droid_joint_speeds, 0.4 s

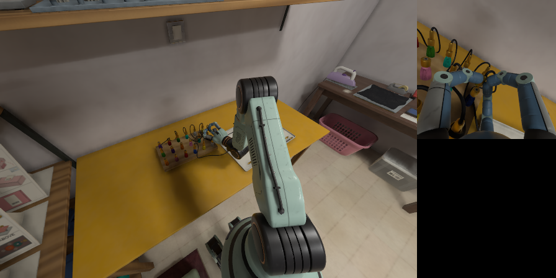R joints 30 49 121 -38 -84 97, 548 -171 115, 98 13 -12, 13 -99 -4, 5, tips 0 -15 132, 7 5 130, -6 6 130. Torso joints 266. Base. Head -34 49. Camera 38 166 713, 55 -37 -75, -56 -83 0

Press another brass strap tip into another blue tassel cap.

[-0.01, 0.05, -0.05, 0.00, 0.03, 0.03, 1.00, 0.000, 0.001, 0.005, -0.020, 0.010, -0.007, 0.027, 0.007, -0.015, 0.000, 0.000, 0.000, 0.000, 0.00, 0.00]
